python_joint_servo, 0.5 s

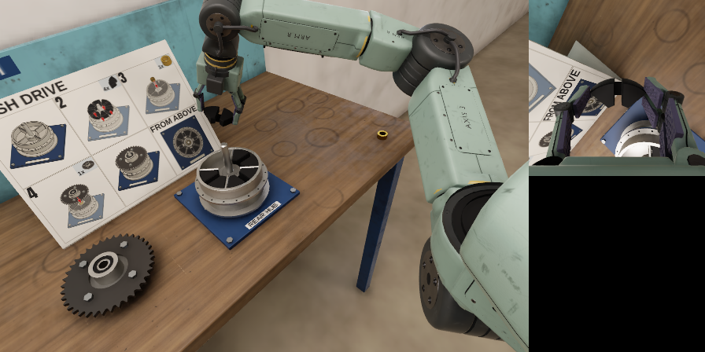R joints 43 108 -73 95 -88 89 96, 807 82 132, 40 5 -91, -59 -75 -30, 75. Torso joints 593. Base. Camera 184 275 492, 67 -31 -67, -50 -86 -10
arm.servo_j([0.750, 1.891, -1.272, 1.664, -1.529, 1.548, 1.683])
arm.gripper.move(0.075)
torso.move(0.593)
base.move(0.000, 0.000, 0.000)

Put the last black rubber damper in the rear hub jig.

arm.servo_j([0.706, 1.927, -1.224, 1.663, -1.420, 1.639, 1.379])
arm.gripper.move(0.070)
